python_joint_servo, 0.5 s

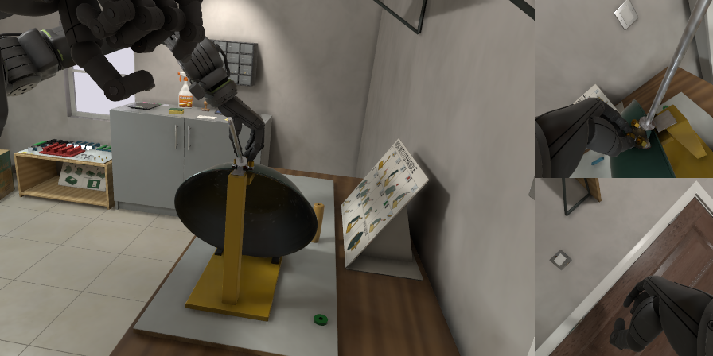R joints 84 63 -56 113 42 -65 50, 602 -279 510, 64 0 -77, 77 0 64, 11, tips 14 23 91, 14 56 92, 5 36 62, -8 34 55, -17 33 50. L joints 124 47 -125 108 72 -61 76, 564 214 314, 0 0 -100, -99 -17 0, 1, tips 13 -32 105, 18 -49 106, 4 -42 104, -10 -41 102, -23 -43 92. Torso joints 784. Base. Camera 701 -532 538, -11 94 -33, 99 15 8
right.servo_j([1.471, 1.101, -0.971, 1.974, 0.732, -1.131, 0.873])
right.gripper.move(0.011)
right.move_thumb(0.014, 0.023, 0.091)
right.move_index(0.014, 0.056, 0.092)
right.move_middle(0.005, 0.036, 0.062)
right.move_ring(-0.008, 0.034, 0.055)
right.move_little(-0.017, 0.033, 0.050)
left.servo_j([2.162, 0.815, -2.181, 1.889, 1.260, -1.070, 1.324])
left.gripper.move(0.001)
left.move_thumb(0.013, -0.032, 0.105)
left.move_index(0.018, -0.049, 0.106)
left.move_middle(0.004, -0.042, 0.104)
left.move_ring(-0.010, -0.041, 0.102)
left.move_little(-0.023, -0.043, 0.092)
torso.move(0.784)
base.move(0.000, 0.000, 0.000)

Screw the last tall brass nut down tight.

right.servo_j([1.471, 1.100, -0.971, 1.972, 0.732, -1.130, 0.873])
right.move_index(0.015, 0.055, 0.092)
right.move_little(-0.018, 0.033, 0.050)
left.servo_j([2.150, 0.857, -2.166, 1.880, 1.294, -0.985, 1.131])
left.gripper.move(0.000)
left.move_thumb(0.015, -0.049, 0.098)
left.move_index(0.017, -0.037, 0.101)
left.move_ring(-0.010, -0.042, 0.102)
